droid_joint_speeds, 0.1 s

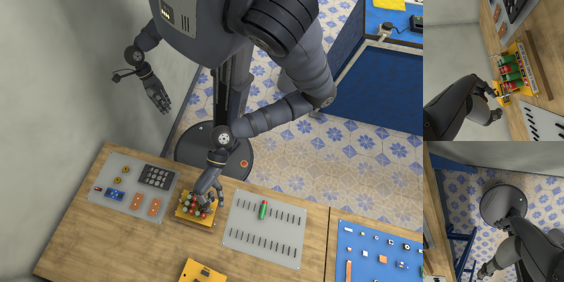R joints -45 9 0 122 39 -75 95, 174 -113 71, 9 93 -37, -8 -36 -93, 96, tips 15 -12 123, 21 106 124, 4 106 125, -13 107 122, -28 104 102. L joints -35 20 -17 121 -52 -53 6, 331 308 114, 28 77 -58, -92 39 7, 14, tips 15 -26 124, 15 -68 126, 7 -43 72, -10 -40 65, -22 -40 58. Torso joints 876. Base. Camera 424 392 847, -31 -30 -90, -68 73 -1

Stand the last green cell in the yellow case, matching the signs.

[0.00, 0.01, 0.01, -0.01, 0.03, 0.00, -0.01, 0.00, 0.000, 0.000, 0.000, 0.000, 0.000, 0.000, 0.000, 0.000, 0.000, 0.000, 0.000, 0.000, 0.000, 0.000, 0.000, -0.23, 1.08, 0.53, 0.40, 2.22, -0.03, -0.31, 0.85, 0.000, 0.000, 0.000, 0.000, 0.000, 0.000, 0.001, 0.001, 0.009, 0.000, 0.000, 0.000, -0.006, 0.011, 0.006, 0.000, 0.000, 0.000, 0.00]
